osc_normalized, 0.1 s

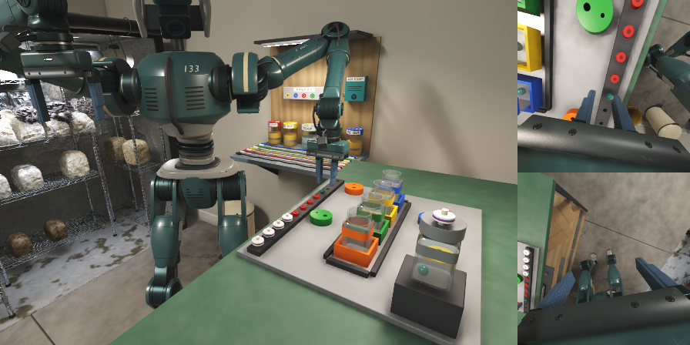R 398 -124 316, 0 0 -100, 0 -100 0, 110. L 172 445 76, 1 0 -100, -55 -83 0, 31. Base. Camera 973 294 390, -94 -6 -34, -5 100 -3

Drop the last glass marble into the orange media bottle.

[0.000, 0.000, 0.000, 0.000, 0.000, 0.000, -1.00, -0.031, -0.012, -0.030, 0.000, 0.000, 0.000, 0.44, 0.000, 0.000, 0.000]
